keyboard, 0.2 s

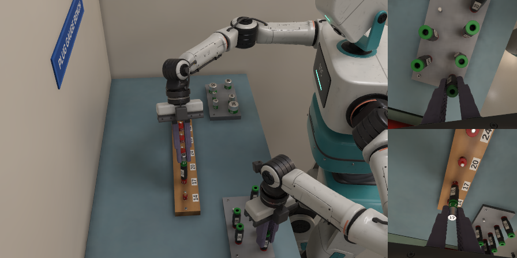R -33 861 890, 7 90 -43, 98 1 18, 16. L 184 937 658, -1 100 1, 87 0 49, 19. Base. Camera 991, 0 65 76, 100 0 0

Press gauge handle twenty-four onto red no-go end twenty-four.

R> r9 w1 z12 L> x10
